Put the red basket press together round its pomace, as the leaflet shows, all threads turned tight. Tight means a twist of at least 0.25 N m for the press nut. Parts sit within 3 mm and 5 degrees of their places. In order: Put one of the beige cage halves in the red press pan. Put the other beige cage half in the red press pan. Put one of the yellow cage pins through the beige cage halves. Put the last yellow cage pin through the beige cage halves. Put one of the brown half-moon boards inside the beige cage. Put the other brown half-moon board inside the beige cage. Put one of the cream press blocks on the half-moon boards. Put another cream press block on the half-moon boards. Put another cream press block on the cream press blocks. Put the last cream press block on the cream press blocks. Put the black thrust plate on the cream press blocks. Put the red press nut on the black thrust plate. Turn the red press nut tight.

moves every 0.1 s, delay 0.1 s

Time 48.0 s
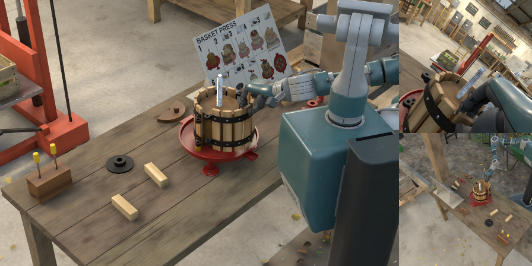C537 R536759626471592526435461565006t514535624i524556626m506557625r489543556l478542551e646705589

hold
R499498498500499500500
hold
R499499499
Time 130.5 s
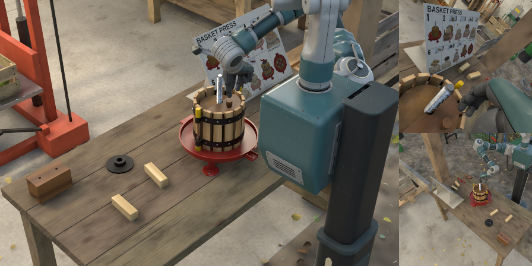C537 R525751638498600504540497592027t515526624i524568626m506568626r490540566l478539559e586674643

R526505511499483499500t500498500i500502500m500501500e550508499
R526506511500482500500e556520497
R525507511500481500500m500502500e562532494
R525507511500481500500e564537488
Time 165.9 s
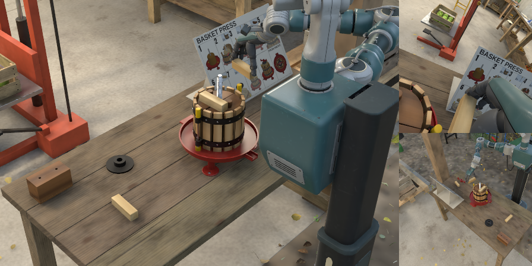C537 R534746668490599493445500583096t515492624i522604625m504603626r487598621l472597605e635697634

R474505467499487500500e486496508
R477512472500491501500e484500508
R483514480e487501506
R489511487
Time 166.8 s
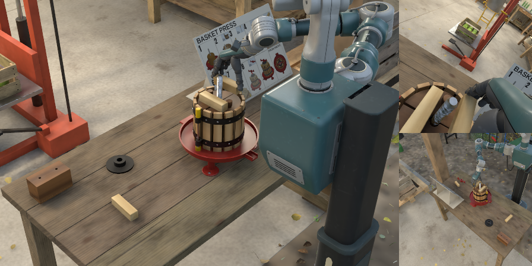C537 R521751653491599491431500572096t515492624i522604625m504603626r487598621l472597605e626695638

hold
R500500499
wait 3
R498504496499499502500
R497509494498499505500
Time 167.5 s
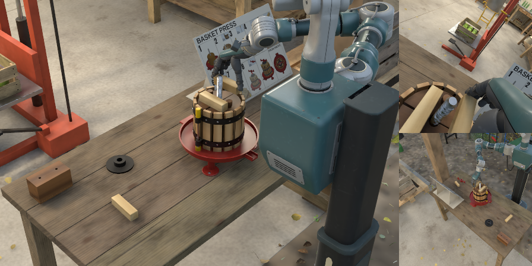C537 R521751653490599490431500572096t515492624i522604625m504603626r487598621l472597605e626696638

R498514495
R499516497499500502500
R499515498
R500511498
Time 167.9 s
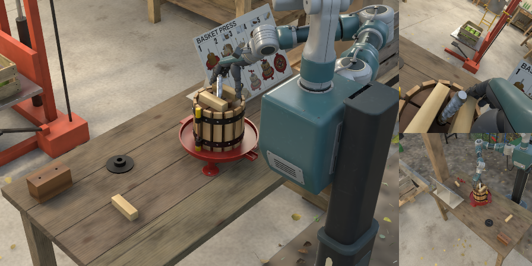C537 R520757652486598488430499572096t515492624i522604625m504603626r487598621l472597605e626698638

R500505498
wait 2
Rt501515503i499492502m500494500
Rt500499500i500501500m500499500
Rm500501500r500501500l500501500
Rt500499500i500502499m500502500r500502500
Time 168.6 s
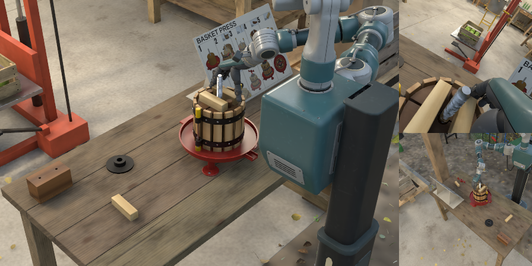C537 R520760652486598489430498572096t515490624i522604625m504603625r487598621l472597605e626699638

Ri500502499m500502500r500503500l501500500
Rt500499500i500503499m500503500r500504500l501501500
Rt500495497i500511495m500505498r500509499l500503498
Rt500495497i499509495r500510498l500505498
Ri499503498l499508496
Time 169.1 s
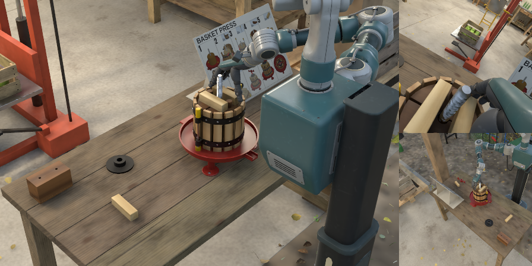C537 R520760652486598488430499572096t515486622i522608623m504607625r487604621l472600605e626699638

Rt500500501i500499500l500507495
Rt500501501
Rl500503498
hold
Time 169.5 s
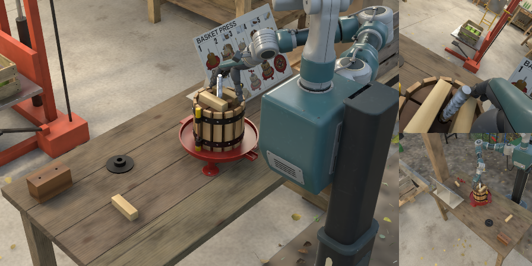C537 R520760652486598488430499572096t515484621i521606624m504610624r487611619l473606601e626699638

hold
hold
hold
R500497498
R500493498
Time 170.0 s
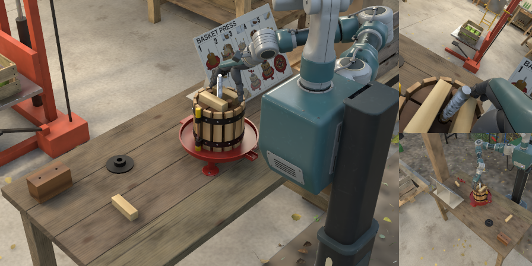C537 R520760652486598488430499572096t515484621i521606624m504610624r487611619l472609599e626699638

R500488499
R501484500
R502481501
R504479502
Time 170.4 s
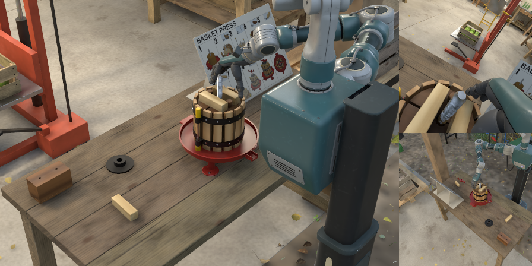C537 R520756652486598488430499572096t515484621i521606624m504610624r487611619l472609599e627698638

R505480503
R504484503
R502489501
hold
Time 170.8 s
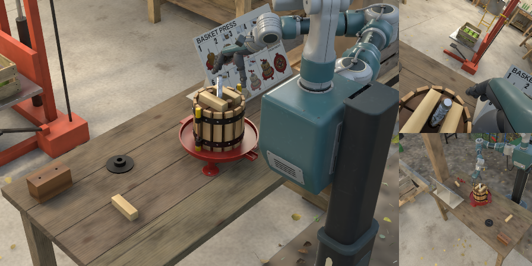C537 R522748654486598488430498572096t515484621i521606624m504610623r487611619l472609599e629696637

hold
hold
hold
R497508496501499500500
R494516494
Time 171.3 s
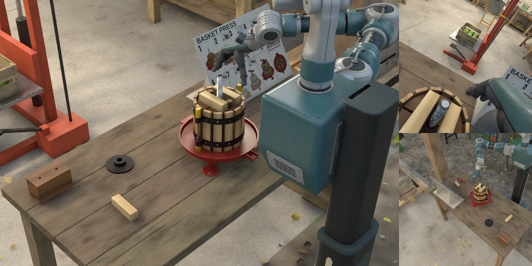C537 R522746654486598488430499572096t515484621i521606624m504610623r487611619l472609599e629696637

R494520494
R496521496e495502502
R498519497
R499516498
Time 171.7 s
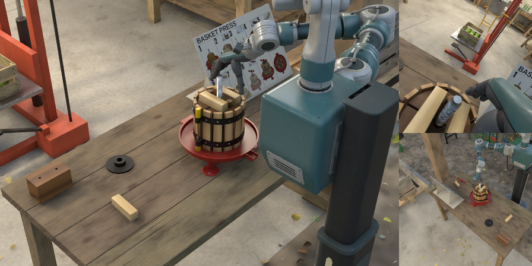C537 R520755652486598489430498571096t515484621i521606624m504610623r487611619l472609599e627697638

R499509499
R499503500
R498500501
R498499501
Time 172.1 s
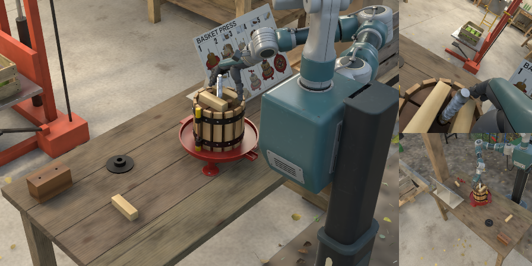C537 R520759653486598489430498571096t515484621i521606624m504610623r487611619l472609599e626698639

R498499500
hold
R501498498
R502496497
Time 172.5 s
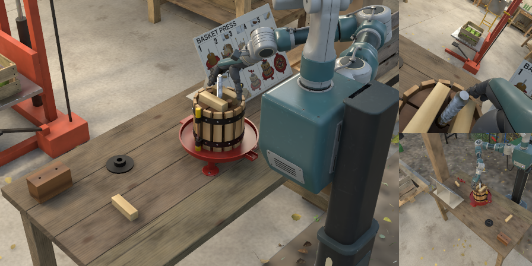C537 R519759653486598489430498571096t515484621i521606624m504610623r487611619l472609599e625698639

R502491497
R501485498
R503479500
R506476501
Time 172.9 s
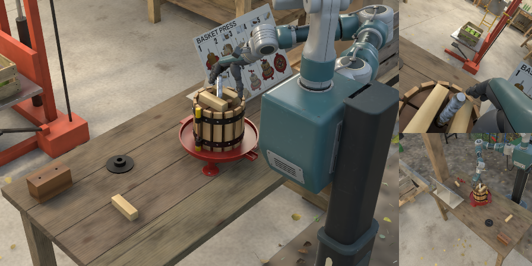C537 R520757653486598489430498571096t515484621i521606624m504610623r487611619l472609599e626697638

R507479501
R505484501
R503491501500501500500
hold
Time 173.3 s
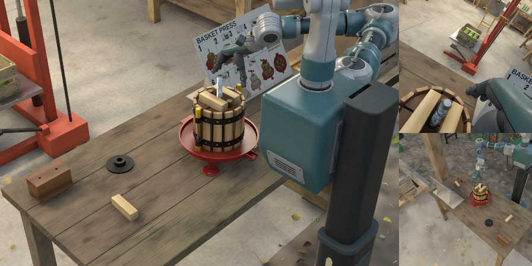C537 R522747654486598489430498571096t515484621i521606624m504610623r487611619l472609599e629696637

R500500498500500500500
hold
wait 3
Rt500501500i501503498m501500500r500491502l500499500
Rt500503501i502502499m501499501r500459498l501478508
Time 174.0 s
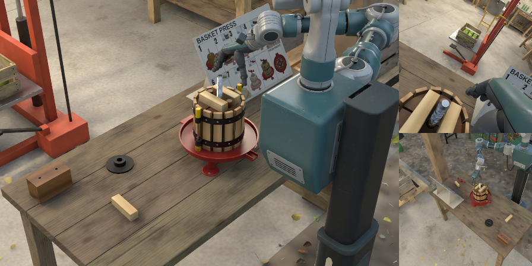C537 R523747654486598489430498571096t515484621i521605624m504610623r487611620l472609599e630696637

Rt500503502i502501500m502497502r502434472l505445499
Ri502501500r503445451l507435472
Rt500502501r502474452l505457456
Rr501495474l502487466
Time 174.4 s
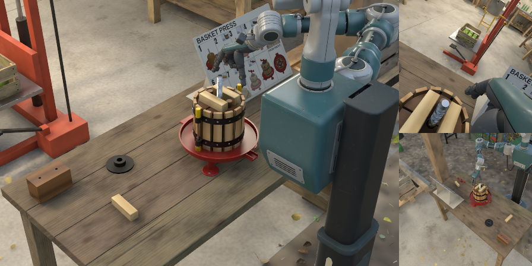C537 R523747654486598489430498571096t515487623i523605624m506607625r490541583l478543587e630696637

Rl500500482
Rl500501494
R503499502t500504501i500496501m500495500r500500499l501500496
R508499508500501500500t500510503i500495502r500501498
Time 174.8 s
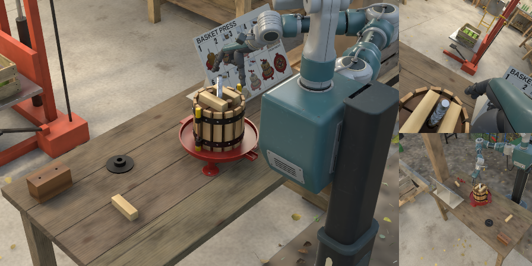C537 R523747654486598489430498571096t515488623i524605625m506606625r490540567l478539561e630696637

R516499515500502500500t500501501i500498501m500499500r500501499
R523499522500502499500t500503500i500494500m501496500
R527500526500502499500t500507500i500490500m501490500
R528500527500503500500t500511500i500491499m500488500
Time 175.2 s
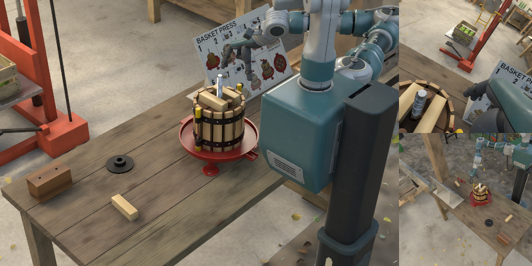C537 R531746662486598489432499573091t515493624i524597626m506601625r490540566l479539559e635696634

R524499523i500491499m500488500
R518499517501502499500t500506499i500489500m500488500
R510499509t500510500i500488500m500488500
R504499503t500511500i500495500m500490500
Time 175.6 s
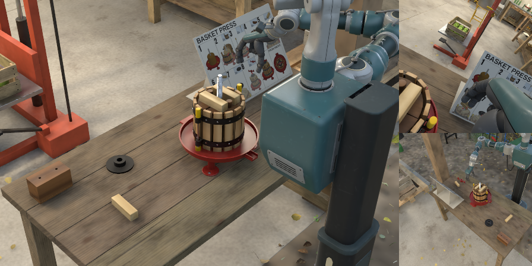C537 R541747672486599490434499575064t515505625i524584625m506584626r490540566l479539559e641697629

Rt500510500i500495500m500495500
Rt500504500i500495500m500496499
Rt501516497i499488498m500490497r500500498l500501498
Rt500502500i500499500m500499500r500500501l500500501
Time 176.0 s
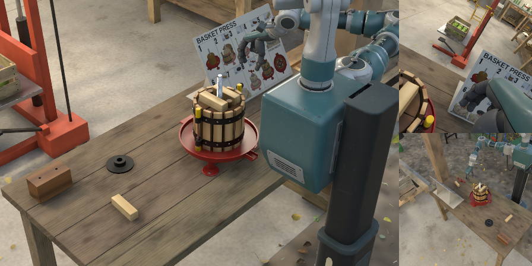C537 R541746672486599490434499575045t515516625i523576625m506576625r490540566l479539559e641697629

R499500498r500500501l500500501
R499505498t499494501e501505500
R500513498e500512499
R500520498m500501500e501516499
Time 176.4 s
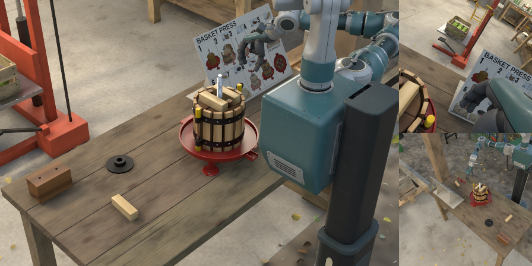C537 R541748672486599490434499575043t515518625i523576625m506576625r490540566l479539560e641698629

R500519499e501516499
R500515499e501515499
R500512498e501515499
R500507498e501515499
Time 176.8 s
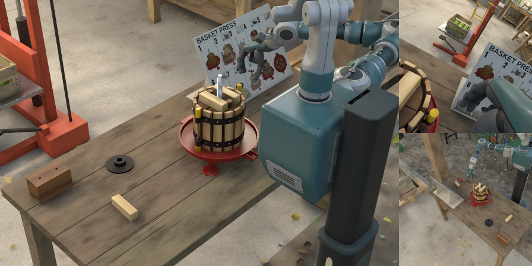C537 R541756672486599490434499575044t515517624i523576625m506576625r490540566l479539560e641705629

hold
hold
hold
hold
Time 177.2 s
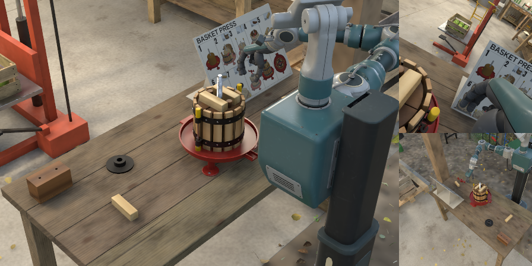C537 R541757672486599490434499575044t515517624i523576625m506576625r490540566l479539560e641709629

R506504505
R513508512500501500500
R521512520500502500500
R527516526500503500500
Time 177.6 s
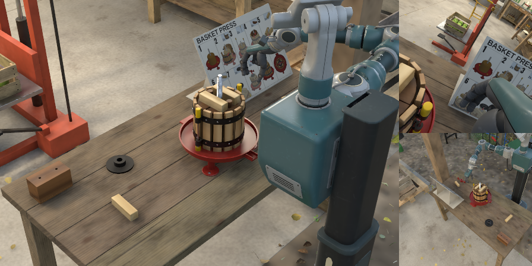C537 R545760676486599490435499576044t515517624i524576625m506576625r490540566l479539560e642709628

R531518529500503500500
R532519531501503499500
R532519532501503499500
R532519531500503499500
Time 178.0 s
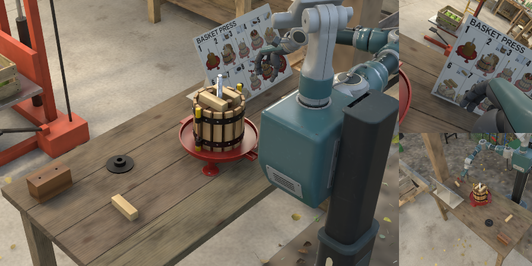C537 R557767688486599491438499578044t515517624i524576625m506576625r490540566l479539560e645710626

R532518531500503499500
R532519531501503499500
R532519531501503500500
R532519531500503500500
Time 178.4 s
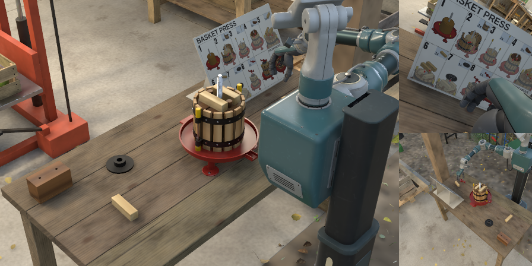C537 R571776702487599491442500581044t515517624i524576625m506576625r490540566l479539560e645710626

R532518532500504499500
R532519532501503499500e484503513
R532520530501503499500e480504515
R529521529501503499500
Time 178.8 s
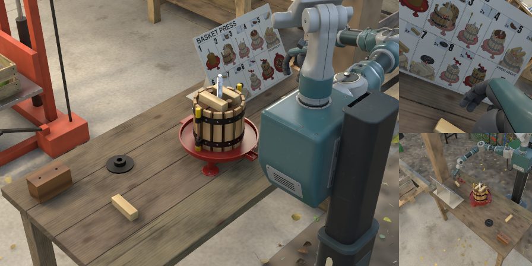C537 R588786718487599492446500584044t515517624i524576625m506576625r490540566l479539560e640712630

R521527520
R512532511501501500500
R506528504
R502521499
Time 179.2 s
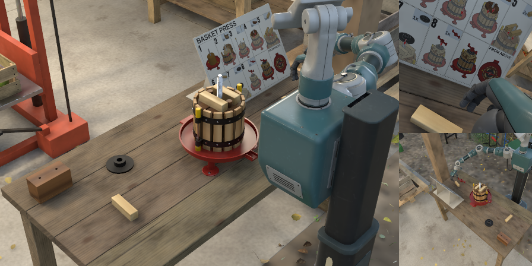C537 R596798727487599492448500585044t515517624i524576625m506576625r490540566l479539560e630717636

R500511497
hold
hold
hold
hold
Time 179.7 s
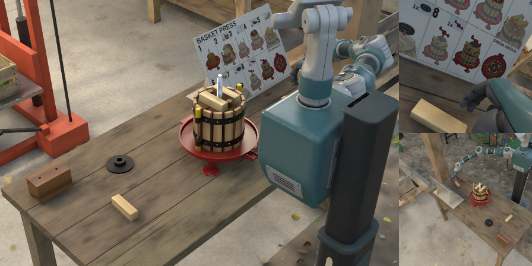C537 R596803727488599493448500585044t515517624i524576625m506576625r490540566l479539560e628721637

hold
R499497497
hold
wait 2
R501506497500501500500
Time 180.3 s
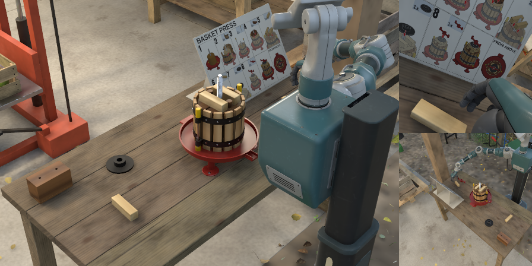C537 R596803727488599493448500585044t515517624i524576625m506576625r490540566l479539560e628721637

R503514496
R503518496500501499500e493518501
R501517497e492520501
R500511497
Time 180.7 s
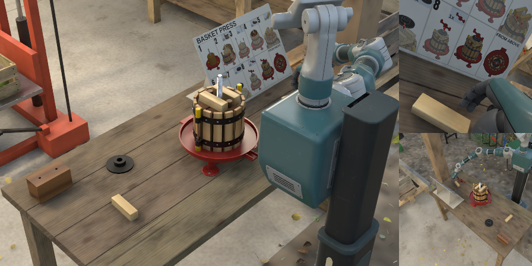C537 R597808726488599493449500586044t515517624i524576625m506576625r490540566l479539560e627724636

R500502498500500500500
hold
R499498498t500503500i500497500m500497500
Rt500509500i500491500m500492500
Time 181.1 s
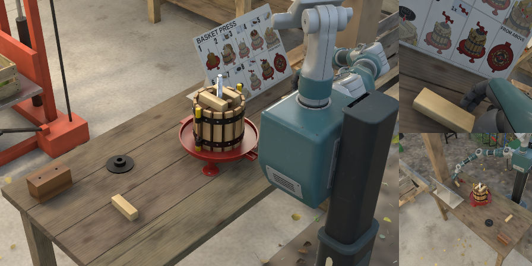C537 R597811726488599493449500586044t515517624i524576625m506576625r490540566l479539560e626727636

Rt500512500i500488500m500488500
Rt500512500i500489500m500488500
Rt500504499i500498499m500498499r500500499
Rt501509497i499497498m500498498r500500497l500500498
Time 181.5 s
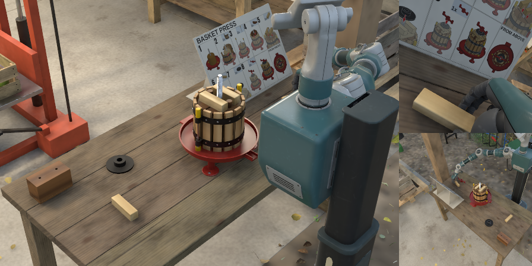C537 R597811726488599493449500586026t515526625i524567626m506567625r490540566l479539560e626727637

Rt502516495i499494498m499495497l501500497
Ri499492498r500500497
Rt501515496i499490498m499492498r500500497l501501497
Rr500500497
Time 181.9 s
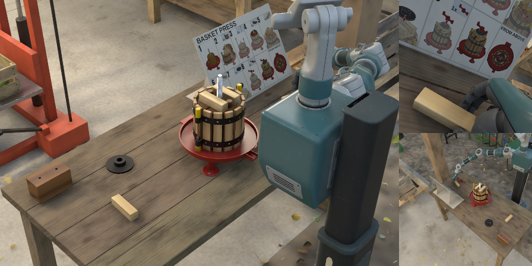C537 R597811726488599493449500586024t515528624i524567625m506567625r490540564l479539558e626727637

Rr500500497l500500498
Rm500493497r500500497l500500498
hold
R500497498r500501497l500501498
